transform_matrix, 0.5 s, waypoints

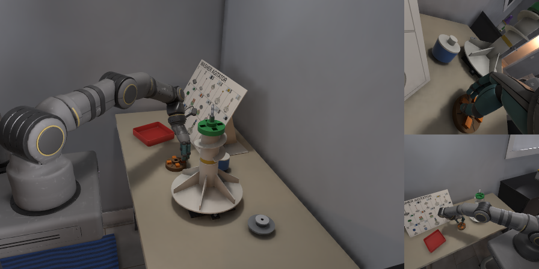R 470 281 40, 0 -1 -100, 0 -100 1, 22, tips 13 22 104, 18 57 105, 3 57 105. Base. Camera 193 -678 657, 30 83 -47, 95 -31 5
matrix: 1.000 0.001 0.001 0.470 0.001 -1.000 -0.006 0.281 0.001 0.006 -1.000 0.040; gripper: 0.022; thumb: 0.013 0.022 0.104; index: 0.018 0.057 0.105; middle: 0.003 0.057 0.105
base: 0.000 0.000 0.000

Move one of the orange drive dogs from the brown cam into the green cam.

matrix: 1.000 0.002 0.002 0.469 0.002 -1.000 -0.004 0.280 0.002 0.004 -1.000 0.028; gripper: 0.018; thumb: 0.013 0.025 0.104; index: 0.018 0.055 0.105; middle: 0.003 0.054 0.105
